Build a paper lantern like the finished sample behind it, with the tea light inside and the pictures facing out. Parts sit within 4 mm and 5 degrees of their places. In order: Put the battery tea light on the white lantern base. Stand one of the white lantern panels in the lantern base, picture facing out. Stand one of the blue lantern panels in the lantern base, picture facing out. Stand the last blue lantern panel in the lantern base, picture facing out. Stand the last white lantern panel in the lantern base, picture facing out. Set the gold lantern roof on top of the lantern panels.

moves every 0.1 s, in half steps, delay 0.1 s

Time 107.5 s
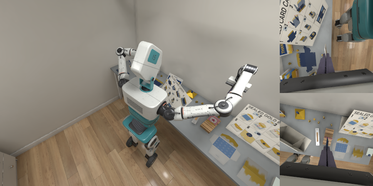C548 R668682396501600501566500425002e620647347 L526703484500600500432500427002e454639508

R489500493
hold
R500500500501500502500
hold
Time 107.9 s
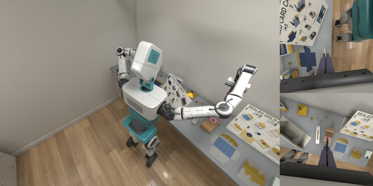C548 R666682394500600500571500430002e620648344 L526703484500600500432500427002e454639508

R500500500500500500500
hold
B494500507
B484500521
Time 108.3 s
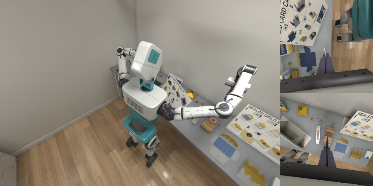C548 R666682395500600501571500430002e620648344 L526703484500600500432500427002e454639508

R497498500 B472499536
R494496502 L493498498 B462498548
B453498558
B447497566
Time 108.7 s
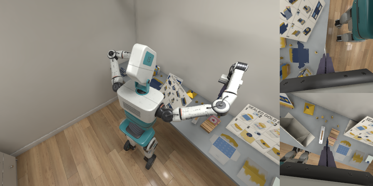C548 R656683405500600500579500439002e617648348 L506703477500600500441500419002e436639495

B444496571
B443496573
L500500500 B444496572
B448497567
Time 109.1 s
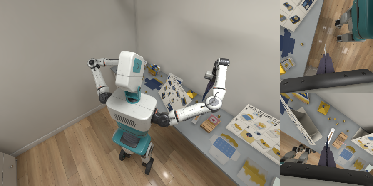C548 R635682418500600500590500457002e610648355 L473703456500600500460500408002e402639460

B454497559
B462498548
L504500501 B472499536
B483500522
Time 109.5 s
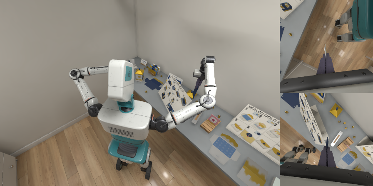C548 R617682425500600500596500473002e602648359 L451703436500600500476500403002e378639425

R502502502 B494500509
R504502499 L503500504 B504500505
B513500510
B521500517
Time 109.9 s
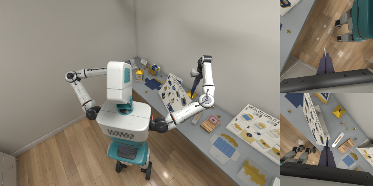C548 R614682428500600501597500476002e601648361 L448702433500600500479500402002e374639417

B528501525
R498502504 B534501531
R498500504 B541501537
R498500504 B547502543
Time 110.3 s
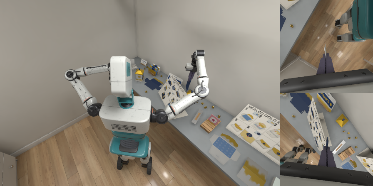C548 R609682453500600501599500484002e601648381 L442702444500600500487500401002e371639421

B553503548
L498502502 B558503552
B562503556
B565503560
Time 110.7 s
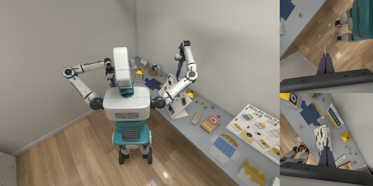C548 R594682496500600500600500499002e597648422 L431703462500600500502500400002e364639429

L498500500 B568504562
R498500502 B570504563
B571504563
B570504563
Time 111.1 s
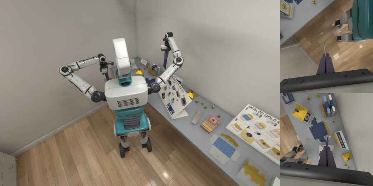C548 R566683546500600500598500518002e583648474 L412703482500600500521500402002e353639436

B569504563
B568504562
B565504559
B562504555
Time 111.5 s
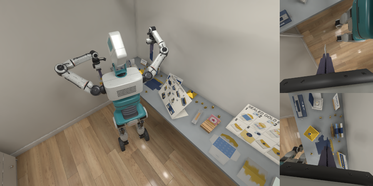C548 R528683591500600500593500537002e559648523 L390703498500600500539500408002e340639442

B557503551
B552502547
R501498498502500501500 B546502542
R502498497 B540501537
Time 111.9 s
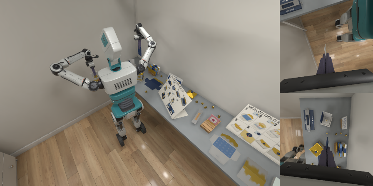C548 R493683621500600500586500550002e532648560 L370703508500600500553500415002e329639445

B534501531
B527500524
R503500500 L502500501 B519500517
R504500498 B510500510
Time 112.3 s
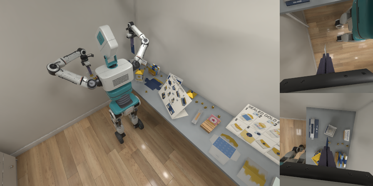C548 R470683635500600500582500558002e514648580 L357703513500600500560500420002e322639446

R506498497
hold
hold
hold
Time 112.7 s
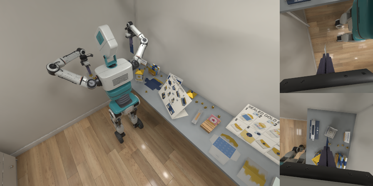C548 R469682636499600501581500559002e511648583 L357703513500600500561500421002e321639446

hold
hold
R500500500
hold
hold
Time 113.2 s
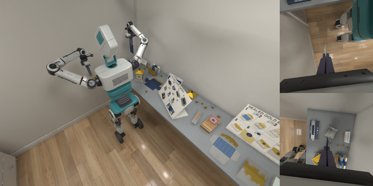C548 R468682636499600501581500559002e511648583 L356703513500600500561500421002e321639446

hold
R506522514500504500500
R513548531500510500500
R520572546500514500500
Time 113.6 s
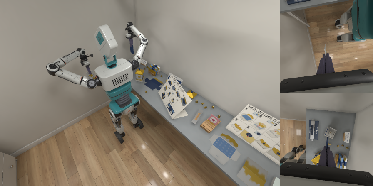C548 R469686638499600501582500557002e511649583 L356703513500600500561500421002e321639446

R525584553500516500500
R526588554500516500500
R525586556501516499500
R525586556501516499500
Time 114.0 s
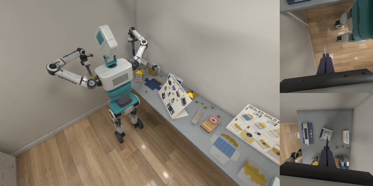C548 R474704649500600499588501547002e510655586 L356703513500600500561500421002e321639446

R522582553501516499500
R519566544503514500500
R514546532503508500500
R508524515501504501500
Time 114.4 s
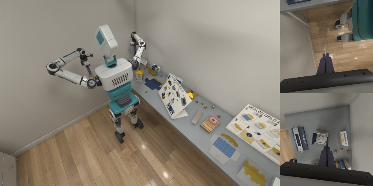C548 R479720660500600500593500537002e506662590 L356703513500600500561500421002e321639446

hold
hold
hold
R497526500
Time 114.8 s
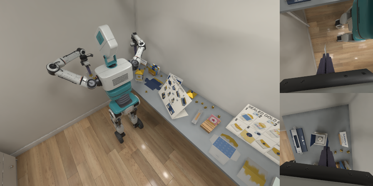C548 R480722661500600500593500536002e505663590 L356703513500600500561500421002e321639446

R497554500
R496580499
R494592497e507524504
R494588497500500500500e502524504
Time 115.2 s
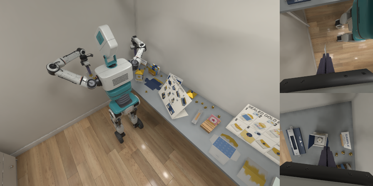C548 R479735661500600500593500536002e506667591 L356703513500600500561500421002e321639446

R494576497
R493558499
R493538499
R496518499
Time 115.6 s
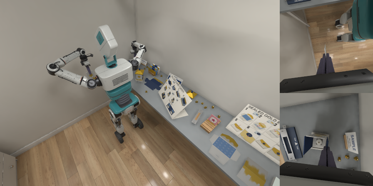C548 R478750660500600500593500536002e506672591 L356703513500600500561500421002e321639446

R499504499
hold
hold
hold
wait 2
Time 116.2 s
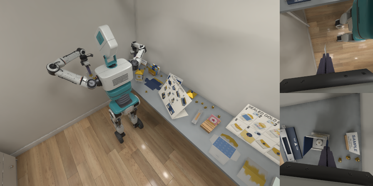C548 R477751660500600500593500536002e506673592 L356703513500600500561500421002e321639446

R501500499
hold
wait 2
R499502501
R499506501
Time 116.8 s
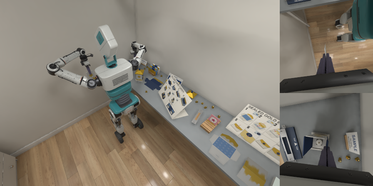C548 R477751660500600500593500536002e506673591 L356703513500600500561500421002e321639446

R499508501
R500508500
R500508500
R501510501
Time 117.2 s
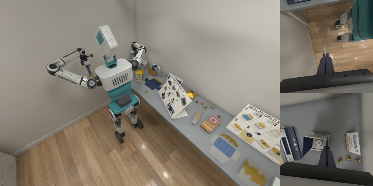C548 R477753660500600500593500536002e506674592 L356703513500600500561500421002e321639446

R500510500500502500500
R500510500
R500508500
R500508500
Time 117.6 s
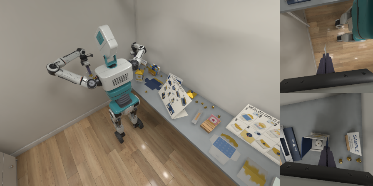C548 R477755660500600500594500535002e506674592 L356703513500600500561500421002e321639446

R500508500
hold
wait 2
R500498500500500500527
hold
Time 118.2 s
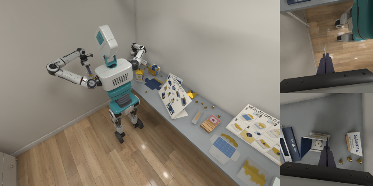C548 R477757660500600500594500535002e506675592 L356703513500600500561500421002e321639446

R500500500
hold
hold
hold
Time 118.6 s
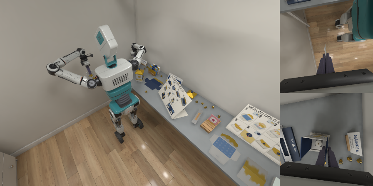C548 R477756660500600500594500535023e506675592 L356703513500600500561500421002e321639446

hold
hold
hold
hold
R500476500
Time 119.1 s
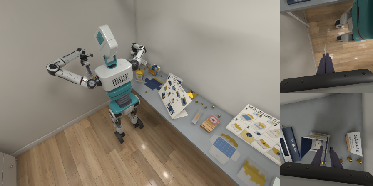C548 R477756660500600500594500535029e506675592 L356703513500600500561500421002e321639446

R500450500
R497438497500496500500
R494440489500492500500
R484442464499482499500
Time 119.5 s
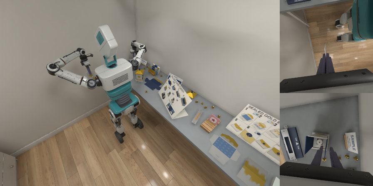C548 R477746660500600501593500537029e507672591 L356703513500600500561500421002e321639446

R472442436499472499500
R464444421500466500500
R461446415500464500500
R461450413497464500500e532482480
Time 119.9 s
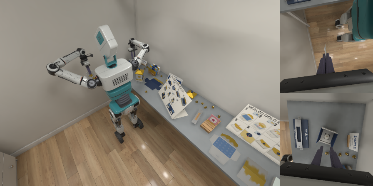C548 R471734646500600501583499556029e516667587 L356703513500600500561500421002e321639446

R459452411497464500500
R458452410497464500500
R458452410497466500500
R459452411497466500500
